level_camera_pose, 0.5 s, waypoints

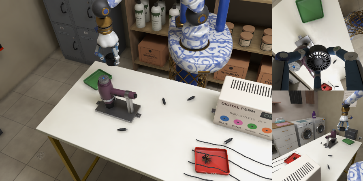R -175 712 912, 0 100 0, 100 0 9, 51, tips 0 -32 145, 30 17 146, -30 17 146. Base. Camera 935, -6 71 70, 100 9 0
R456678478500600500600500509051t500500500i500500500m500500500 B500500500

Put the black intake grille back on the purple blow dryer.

R448675456501600500594500534037t500531485i461477475m541477474
